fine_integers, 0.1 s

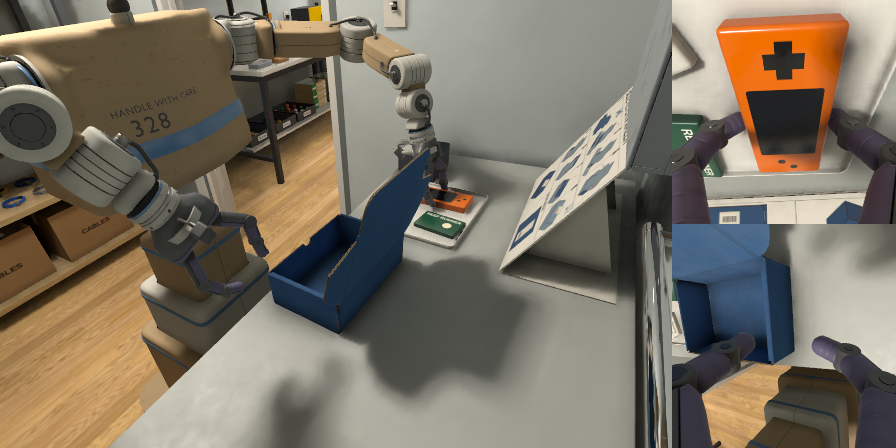R 423 -185 166, 30 46 -84, -15 -84 -51, 45, tips 0 -31 146, 0 30 146. L 519 375 22, 31 -1 -95, 5 100 0, 60, tips 0 41 146, 0 -36 146. Base. Camera 799 -482 525, -48 69 -54, 85 53 -8
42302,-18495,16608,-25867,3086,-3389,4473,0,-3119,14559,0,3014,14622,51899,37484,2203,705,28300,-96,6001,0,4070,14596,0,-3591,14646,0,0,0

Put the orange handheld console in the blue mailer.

42301,-18507,16607,-25850,3086,-3390,4519,0,-3111,14557,0,3088,14614,51886,37429,4050,769,28307,-110,4501,0,2212,14306,0,-912,13959,-3,8,-1
